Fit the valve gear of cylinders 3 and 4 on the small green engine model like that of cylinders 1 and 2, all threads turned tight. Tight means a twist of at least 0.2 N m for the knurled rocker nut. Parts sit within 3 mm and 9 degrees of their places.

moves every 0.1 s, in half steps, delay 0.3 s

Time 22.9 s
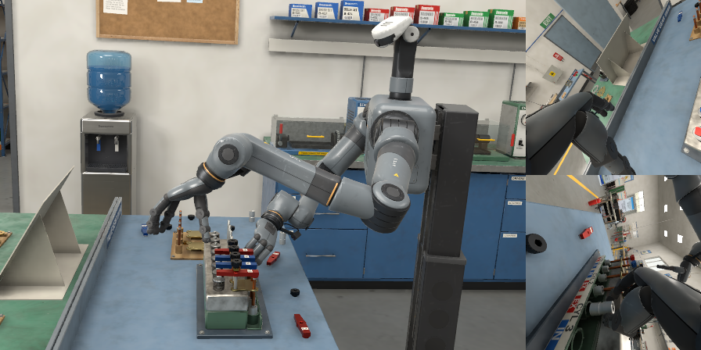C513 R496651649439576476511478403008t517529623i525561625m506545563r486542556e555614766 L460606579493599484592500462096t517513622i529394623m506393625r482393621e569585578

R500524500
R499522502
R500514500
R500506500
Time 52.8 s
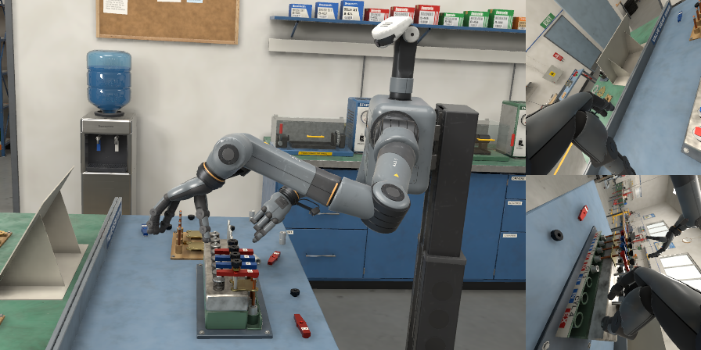C513 R501640684436577506473485405017t517523623i526569625m506544575r487540567e592629768 L460606579493599484592500462096t517513622i529394623m506393625r482393621e569585578

R499514529501538503500e504500496
R498516530502538501500e497500496
R498516530504538502500e482500504
R498514530504538502500e479500501
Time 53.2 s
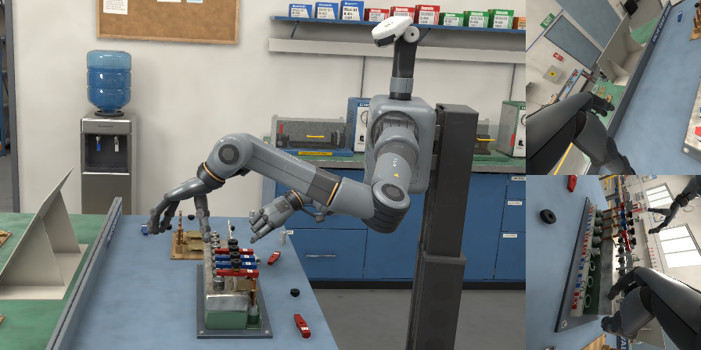C513 R501644691440576526447487416017t517523623i526569625m506544575r487540567e599630763 L460606579493599484592500462096t517513622i529394623m506393625r482393621e569585578

R496514530502538501500e479500498
R496514530502538501500e479500492
R496516530504538502500e489502481
R496516530504538502500
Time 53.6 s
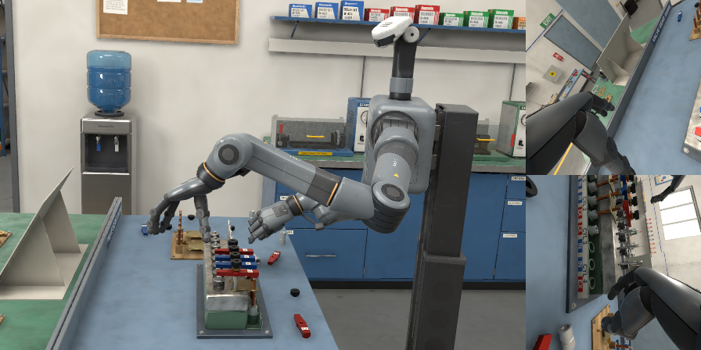C513 R501647698450575543425487435018t517523623i526569625m506544575r487540567e597630763 L460606579493599484592500462096t517513622i529394623m506393625r482393621e569585578

R497514532504538502500
R496516530501536503500
R496520525502532501500
R498532517502520501500
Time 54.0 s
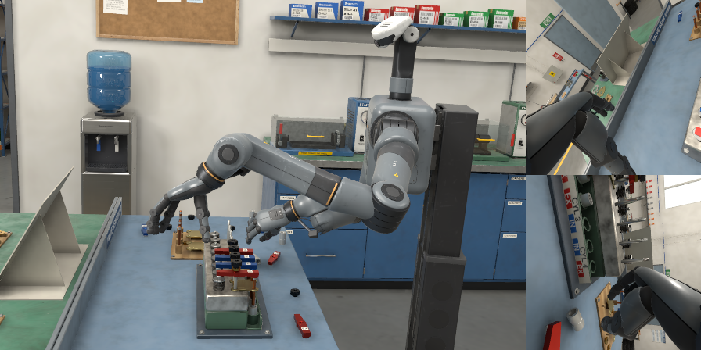C513 R501650705463573557410487459018t517523623i526569625m506544575r487540567e594630759 L460606579493599484592500462096t517513622i529394623m506393625r482393621e569585578

R501538507
R501532503
R502518501
R500510500
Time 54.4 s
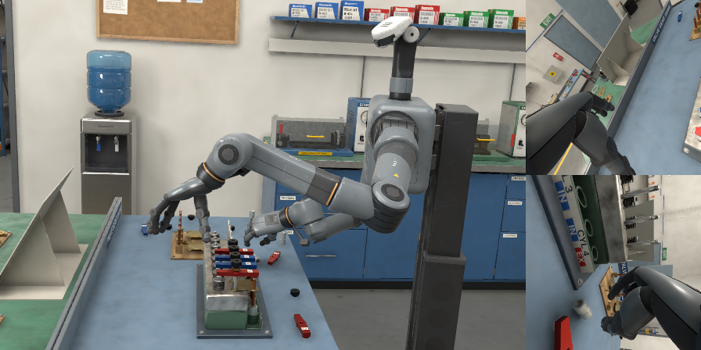C513 R501656710474572564404486477018t517523623i526569625m506544575r487540567e594630753 L460606579493599484592500462096t517513622i529394623m506393625r482393621e569585578

hold
hold
hold
R502508501
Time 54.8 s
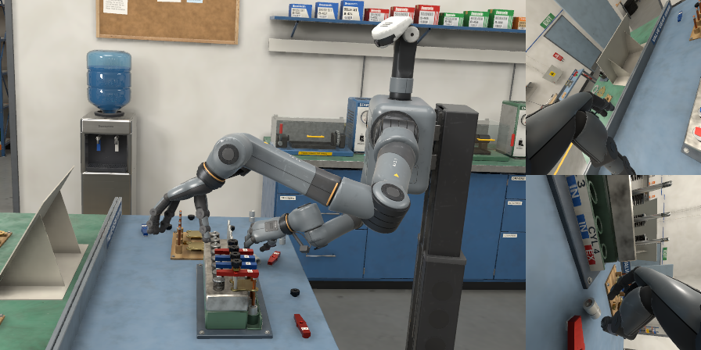C513 R501660710474572564404486476018t517523623i526569625m506544575r487540567e594630754 L460606579493599484592500462096t517513622i529394623m506393625r482393621e569585578

R504520500501500498500
R504530500
R502534501
R502526501
R502516501
